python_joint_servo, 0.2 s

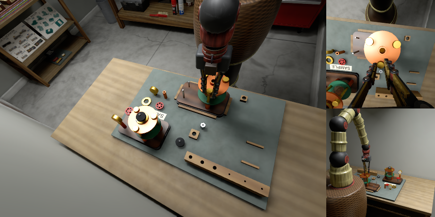R joints -27 10 46 97 0 27 -2, 458 222 182, 0 0 -100, -49 87 0, 22. Torso joints 405. Base. Camera 753 421 668, -22 -47 -85, -72 67 -19
arm.servo_j([-0.478, 0.167, 0.800, 1.689, -0.001, 0.476, -0.033])
arm.gripper.move(0.022)
torso.move(0.405)
base.move(0.000, 0.000, 0.000)

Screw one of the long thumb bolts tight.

arm.servo_j([-0.482, 0.164, 0.800, 1.695, -0.005, 0.476, 0.444])
arm.gripper.move(0.014)
